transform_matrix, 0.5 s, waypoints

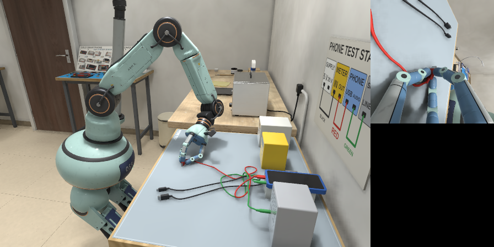R 323 -96 17, -30 -77 -56, -91 5 41, 9, tips 0 -12 146, 9 5 147, -12 8 146. Base. Camera 510 -870 489, -21 90 -38, 97 22 -2
matrix: 0.288 -0.909 -0.302 0.323 -0.636 0.054 -0.770 -0.096 0.716 0.414 -0.562 0.017; gripper: 0.009; thumb: 0.000 -0.012 0.146; index: 0.009 0.005 0.147; middle: -0.012 0.008 0.146
base: 0.000 0.000 0.000

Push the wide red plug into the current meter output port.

matrix: 0.288 -0.909 -0.302 0.323 -0.637 0.053 -0.769 -0.096 0.715 0.414 -0.563 0.028; gripper: 0.000; thumb: 0.000 -0.008 0.145; index: 0.006 0.004 0.145; middle: -0.007 0.004 0.144
